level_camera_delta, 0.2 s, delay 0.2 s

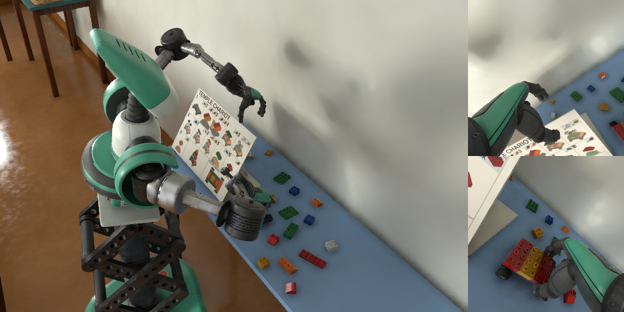R 115 1237 1215, 0 100 -1, 83 0 56, 62, tips 15 7 124, 24 83 126, 6 83 125, -10 42 56, -22 42 51. L 87 953 1416, -1 100 0, -82 -1 -57, 74, tips 15 -2 124, 24 -91 125, 7 -91 125, -10 -41 66, -22 -40 59. Base. Camera 1285, 2 63 78, 100 -3 0

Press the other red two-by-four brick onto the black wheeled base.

R509463479499482500517t500490500i500512500m500512500r500500504l500499503 L500500500500500500501t500500500i500500500m500500500r500500500l500500499 B500500500
